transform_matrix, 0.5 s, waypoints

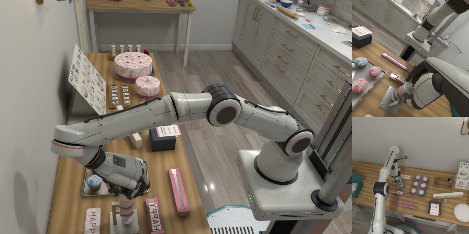R 636 125 981, 1 -3 -100, -100 -9 -1, 38, tips 21 36 177, 34 94 178, 8 97 178, -15 61 80, -31 59 72. Base. Camera 579 708 1734, -11 -79 -60, -99 8 8
matrix: 0.091 -0.996 0.009 0.636 -0.995 -0.091 -0.028 0.125 0.029 -0.006 -1.000 0.981; gripper: 0.038; thumb: 0.021 0.036 0.177; index: 0.034 0.094 0.178; middle: 0.008 0.097 0.178; ring: -0.015 0.061 0.080; little: -0.031 0.059 0.072
base: 0.000 0.000 0.000

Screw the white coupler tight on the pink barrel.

matrix: -0.020 -1.000 0.004 0.636 -1.000 0.020 -0.006 0.126 0.006 -0.004 -1.000 0.981; gripper: 0.023; thumb: 0.024 0.055 0.172; index: 0.033 0.085 0.176; middle: 0.008 0.085 0.175; ring: -0.015 0.061 0.079
